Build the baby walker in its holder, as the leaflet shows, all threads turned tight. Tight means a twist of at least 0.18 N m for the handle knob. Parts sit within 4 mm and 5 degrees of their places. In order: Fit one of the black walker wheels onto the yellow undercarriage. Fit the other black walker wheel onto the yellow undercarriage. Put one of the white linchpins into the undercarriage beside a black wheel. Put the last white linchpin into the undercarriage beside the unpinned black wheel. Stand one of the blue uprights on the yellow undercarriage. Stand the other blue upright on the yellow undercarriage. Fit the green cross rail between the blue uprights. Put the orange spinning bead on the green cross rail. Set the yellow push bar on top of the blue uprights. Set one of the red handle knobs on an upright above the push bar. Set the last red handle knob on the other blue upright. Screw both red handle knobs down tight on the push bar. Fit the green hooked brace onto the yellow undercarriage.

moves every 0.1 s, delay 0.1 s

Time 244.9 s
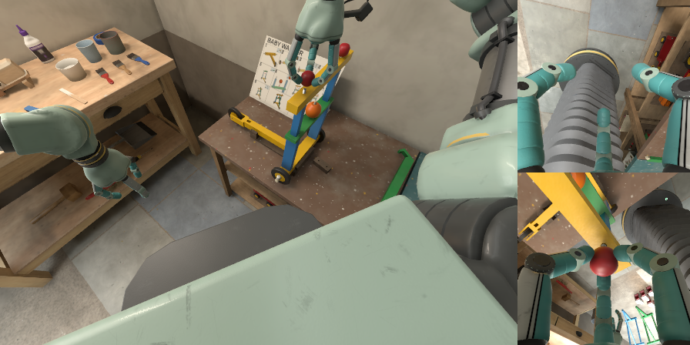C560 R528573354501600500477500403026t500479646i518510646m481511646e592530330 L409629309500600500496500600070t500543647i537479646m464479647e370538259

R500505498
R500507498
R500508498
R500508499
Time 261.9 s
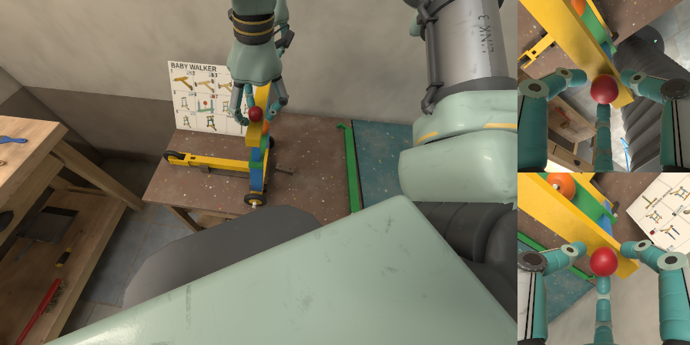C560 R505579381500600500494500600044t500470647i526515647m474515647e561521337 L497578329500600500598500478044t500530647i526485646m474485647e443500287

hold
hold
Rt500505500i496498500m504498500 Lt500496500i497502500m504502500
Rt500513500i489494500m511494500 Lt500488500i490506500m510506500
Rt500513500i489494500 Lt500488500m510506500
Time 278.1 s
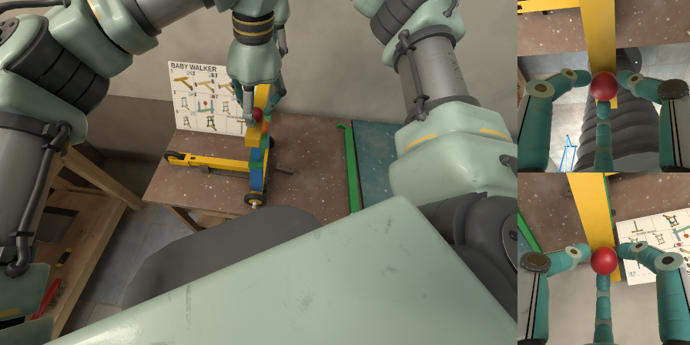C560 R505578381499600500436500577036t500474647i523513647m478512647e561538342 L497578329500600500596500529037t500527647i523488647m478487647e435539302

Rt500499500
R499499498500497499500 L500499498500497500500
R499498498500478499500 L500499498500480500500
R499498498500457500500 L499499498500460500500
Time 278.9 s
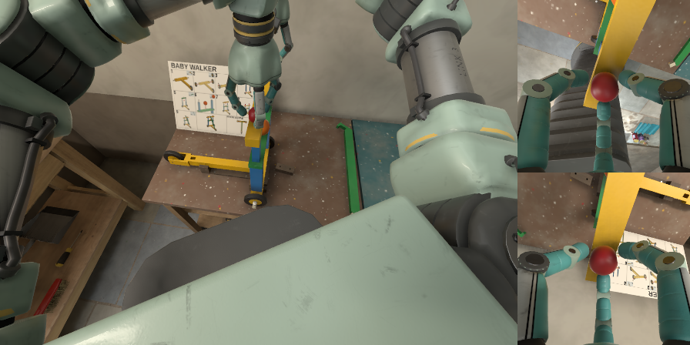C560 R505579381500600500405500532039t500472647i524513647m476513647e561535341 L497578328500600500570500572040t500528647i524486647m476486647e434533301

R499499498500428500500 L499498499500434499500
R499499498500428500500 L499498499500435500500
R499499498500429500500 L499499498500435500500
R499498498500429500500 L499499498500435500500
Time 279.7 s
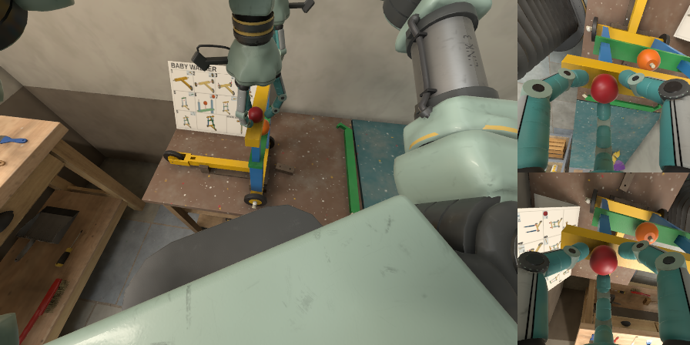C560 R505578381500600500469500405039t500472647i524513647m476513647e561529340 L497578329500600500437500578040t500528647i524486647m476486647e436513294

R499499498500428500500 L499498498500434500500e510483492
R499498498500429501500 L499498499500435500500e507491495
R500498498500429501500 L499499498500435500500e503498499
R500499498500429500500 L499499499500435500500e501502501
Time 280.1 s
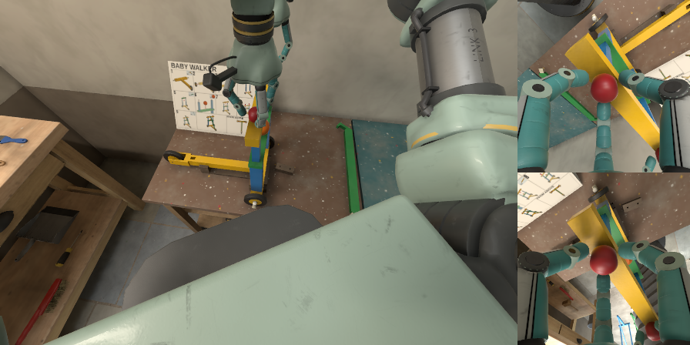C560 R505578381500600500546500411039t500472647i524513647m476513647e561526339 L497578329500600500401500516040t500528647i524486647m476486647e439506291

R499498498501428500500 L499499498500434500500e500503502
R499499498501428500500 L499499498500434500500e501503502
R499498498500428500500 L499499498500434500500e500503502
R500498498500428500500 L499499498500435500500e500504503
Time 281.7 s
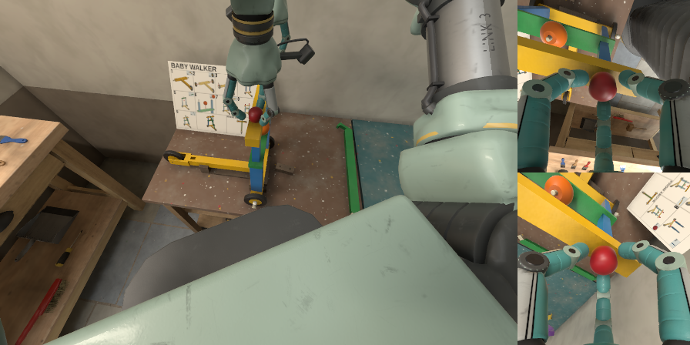C560 R505578381500600500504500600039t500472647i524513647m476513647e560520337 L497578329500600500562500422040t500528647i524486647m476486647e439505290

hold
L500499499
R499500498 L500500499
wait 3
L499499498
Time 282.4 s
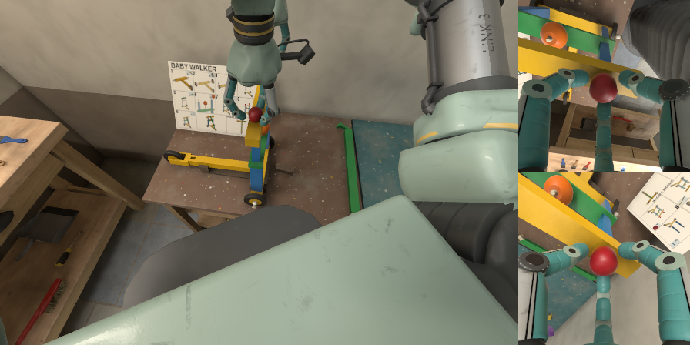C560 R505579381500600500504500600039t500472647i524513647m476513647e560520337 L497579329500600500562500421040t500528647i524486647m476486647e439505290

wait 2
Rt500508500i492496500m508496500 Lt500492500i492504500m508504500
Rt500502499i497499499m503499499 Lt500497499i498501499m502501499
Rt500505498i493496497m507496497 Lt500495498i493504497m507504497
Rt500501500i499500500m501500500 Lt500495500i495503500m505503500
Rt500504500i495497499m505497499 Lt500497501i500500501m503502501
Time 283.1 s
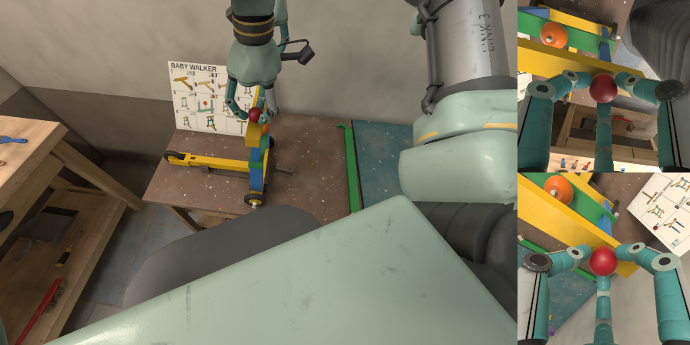C560 R505579381500600500504500600030t500476646i520511646m480511646e560520337 L497579329500600500562500421030t500523646i520488646m480488646e439506290

Rt500507498i491495497m509495497 Lt500501500i499501500m501501500
Rt500509497i488493495m512493495 Lt500498497i494504496m505503496
Lt500495497i491505495m507504495
R500499498500512500500 L500499498500511500500t500496498i494503497m505503497
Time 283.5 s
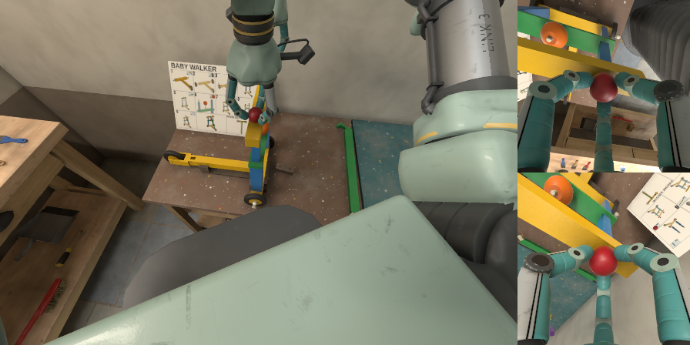C560 R505579381500600500504500600027t500478646i518511646m481511646e560520337 L497578329500600500562500421028t500523646i519489646m481489646e439505291

R500499498500533500500i490494495 L500499498501530500500
R500499498500553500500 L499499498501549500500
R499498498500566500500 L499499498500560500500t500496499i495504498m506502498
R499498498500570500500 L499499498500564500500e488535515
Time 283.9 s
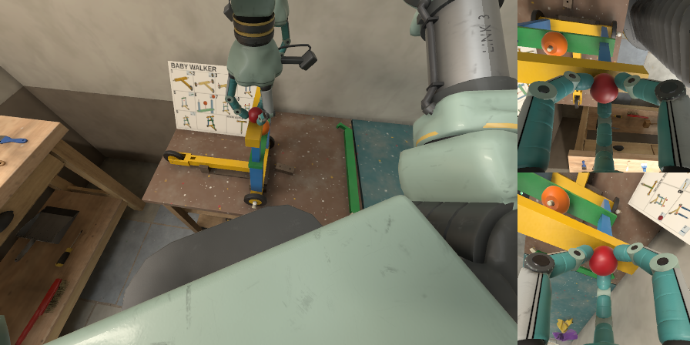C560 R505579381500600500530500595027t500478646i519510646m482511646e560521337 L497579329500600500541500409027t500522645i518489646m481490645e438508292

R499498498500572500500 L499498498500565500500
R500499498500572500500 L499499498500565500500t500495498i494505497m508503497
R500498498500572500500 L499499498500566500500i493506496m509503496
R500498498501572500500 L500499498500566500500
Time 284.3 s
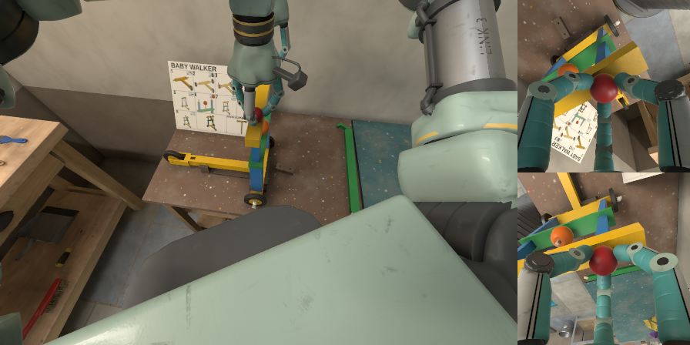C560 R505579381500600499589501546027t500478646i519510646m482511646e561522337 L497579329500600500471500404027t500522646i518489646m481490646e434518296

R500498498500572499500 L500498498500566500500t500495498i492506496m509504496e499535511
R499498498500572499500i489496495m509493495e497510503 L499498498501565500500
R499498498500572500500 L499498498501565500500
R499498498500572500500 L499499498501565500500
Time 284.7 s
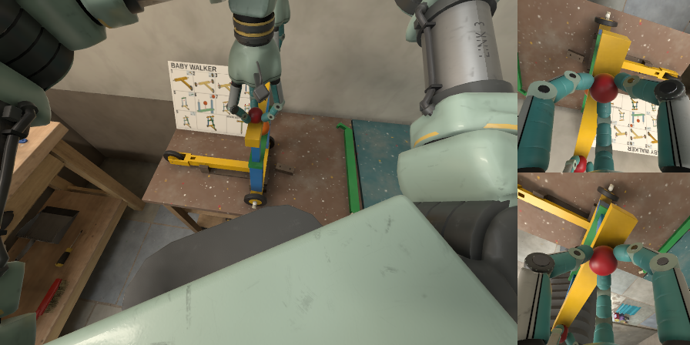C560 R505579381500600500595500469027t500478646i519510646m482511646e561524338 L497579329500600500415500448027t500522645i518489646m482490645e434528300

R500498497500572500500 L499498498500566500500e506531507
R500498497500572500500 L500498498500566500500e505525505
R499498498500572500500 L500498498500566500500e504515503
R499498498500572499500 L500498498500565500500e502507501
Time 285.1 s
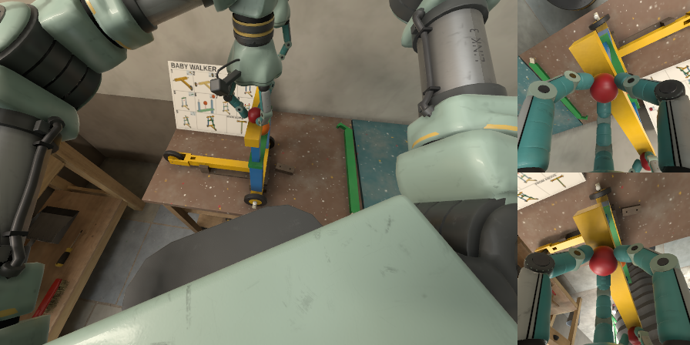C560 R505579381500600500545500411027t500478646i518511646m481511646e562527339 L497579329500600500402500518027t500522645i518489646m482490645e435538302

R499498498500572499500 L499498498500565500500e500502500
R499498497500571499500 L499498498500566500500e500504500
R499498497500571500500 L499498498501566500500e502503501
R499498497500572500500 L499498498501566500500e502503501
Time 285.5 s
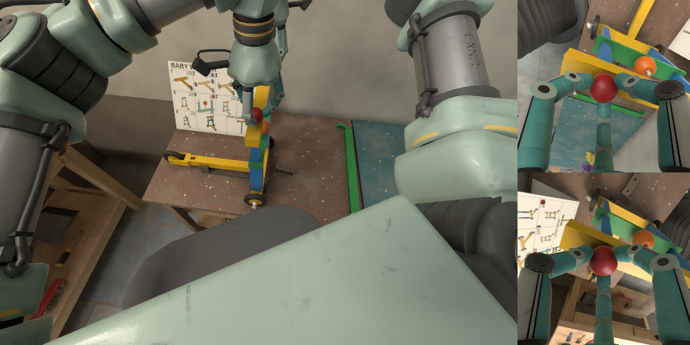C560 R505579381500600500468500405027t500478646i518511646m481511646e562529339 L497579329500600500438500578027t500522645i518489646m482490645e435539302

R500498498500572500500 L500498498500566500500e501501500
R500498498500572500500 L500498498500566500500e500503500
R500498498500572500500 L499498498500566500500e502504501
R499498498500572500500 L499498498500566500500e502505501
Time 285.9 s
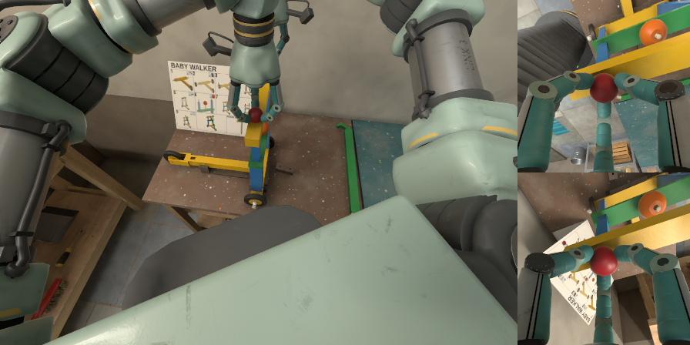C560 R505579381500600500410500456027t500478646i518511646m481511646e562532340 L497579329500600500506500600027t500522645i518489646m482490645e435539302

R499498498500572500500 L499498498500566500500e500502500
R499498498500572500500 L499498498500566500500e500501500
R499498498500572500500 L499498498500566500500e500501500
R499498497500560500500 L499498498500555499500
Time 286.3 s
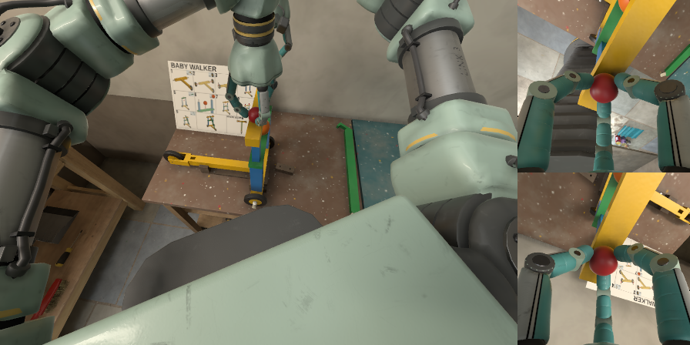C560 R505579381500600500406500534027t500478646i518511646m481511646e561536341 L497579329500600500571500571027t500522645i518489646m482490645e435539302

R499498497500538500500 L499498498500535499500
R499498498500518500500
L499498498500505500500
hold
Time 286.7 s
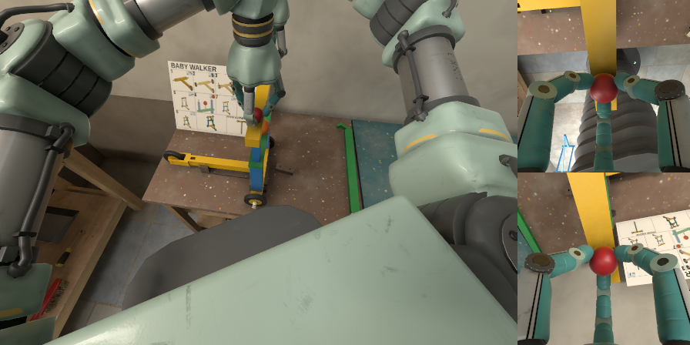C560 R505579381500600500435500576027t500478646i518511646m481511646e561538341 L497579329501600500596499530027t500522645i518489646m482490645e435541302

hold
Rt500506498i492496497m508496497 Lt500496498i495505497m507502497
Rt500502499i497499499m503499499 Lt500499499i498502499m502501499
Rt500499500i501500500m499500500 Lt500501500i501499500m499500500
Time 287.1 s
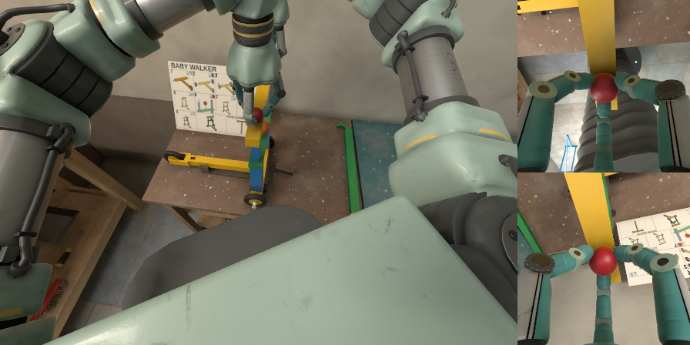C560 R505579381500600500436500577027t500478646i519511646m481511646e561538342 L497579329501600500596500529027t500522645i519490646m482490645e435541302

Rt500498500i502501500m498501500 Lt500502500i502499500m498499500
R500498498t500497500i503502500m497501500 Lt500502500i502498500m498498500
Rt500496500i503502500m497502500 Lt500502500m498499500
Rt500497500 Li502498500m498499500
Ri502501500m498501500 Lt500502501i503499501m497499501
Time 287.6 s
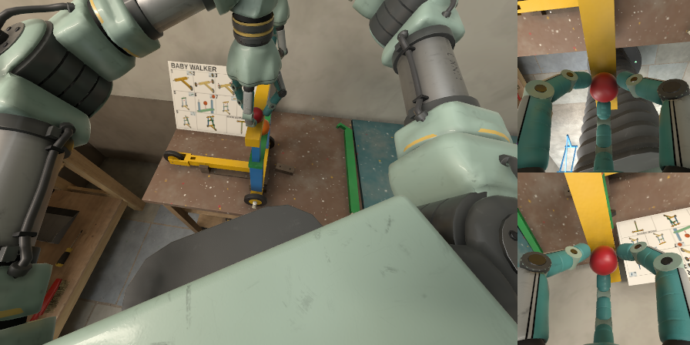C560 R505579381500600500436500577036t500474647i522513647m478513647e561538342 L497579329500600500596500529033t500525645i521488646m479488645e435541302

R499498498500496500500 L500498498501497500500m498498501
R499498498500478500500m499501500 L500498498500480500500i502499501m498498501
R499498497501456500500 L499498498500460500500t500501500
R499499497501439500500i501500500 L499499498500444500500t500501500
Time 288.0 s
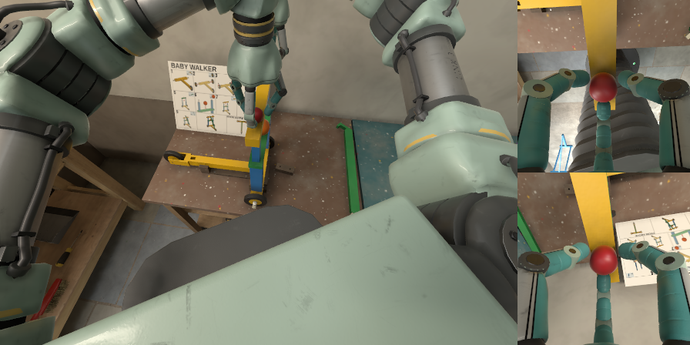C560 R505579381500600499428500570038t500473647i523514647m476514647e561538342 L497579329500600500593500538038t500527646i523487647m477486646e435540302

R500499497501431500500t500499500 L499499498500437500500
R500499498500429500500 L500499498500435500500
R500498498500429500500 L499498498500435500500
R500498498500429500500 L499498499500435500500
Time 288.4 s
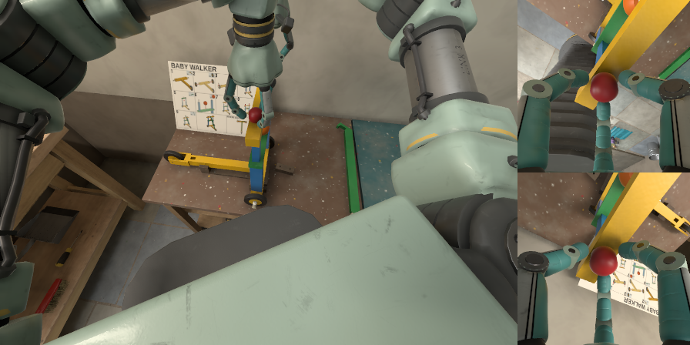C560 R505579381500600500400500503040t500472647i524514647m476514647e562535341 L497579329500600500548500588039t500528646i524486647m476486647e434531300

R499498498500428500500 L499498499500435500500
R499498498500428500500 L499498498500434500500
R499498498500428500500 L499498498500434500500
R499498498500428500500 L499498498500434500500
